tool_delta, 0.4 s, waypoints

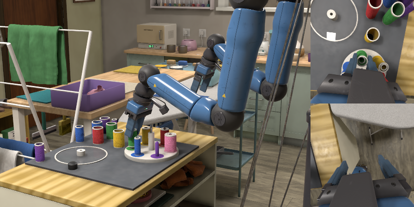R 177 460 2036, -30 94 18, 51 0 86, 94. L -87 519 1659, -28 94 19, 57 0 82, 31. Base. Camera 604, 0 24 97, 100 1 0

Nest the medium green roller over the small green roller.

L497499509500500500515 B500500500
